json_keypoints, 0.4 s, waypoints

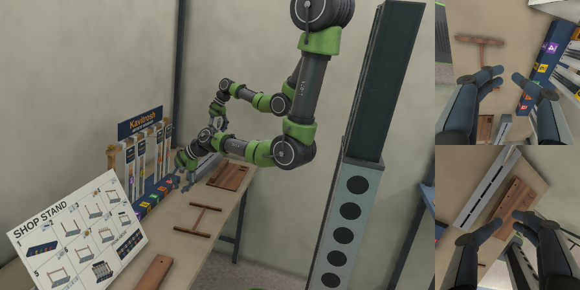R 517 -452 254, -10 -27 -96, -72 -64 26, 16, tips 0 -17 146, 12 16 147, -12 16 147. L 484 79 174, 13 0 -99, 98 13 13, 13, tips 0 16 145, 12 -14 147, -12 -14 147. Base. Camera 32 1124 794, 27 -89 -36, -94 -33 10
{"right": {"points": [528.7, -419.8, 368.6, 529.6, -440.7, 249.1, 504.0, -463.6, 258.2], "thumb": [0.0, -17.0, 145.7], "index": [11.5, 15.7, 146.9], "middle": [-11.5, 15.6, 147.0]}, "left": {"points": [467.5, 78.9, 292.8, 499.7, 81.5, 176.1, 467.5, 77.3, 171.7], "thumb": [0.0, 15.6, 145.4], "index": [11.5, -14.3, 147.1], "middle": [-11.5, -14.3, 147.1]}, "base": [0.0, 0.0, 0.000]}

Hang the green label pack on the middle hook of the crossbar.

{"right": {"points": [564.3, -526.7, 411.2, 573.1, -545.8, 291.7, 538.7, -555.0, 296.1], "thumb": [0.0, -17.6, 145.7], "index": [11.5, 15.1, 146.9], "middle": [-11.5, 15.7, 147.0]}, "left": {"points": [463.1, 80.0, 281.6, 491.8, 82.3, 163.9, 458.9, 78.0, 160.5], "thumb": [0.0, 15.7, 145.4], "index": [11.5, -15.0, 147.1], "middle": [-11.5, -15.0, 147.1]}, "base": [-0.1, 0.0, 0.000]}
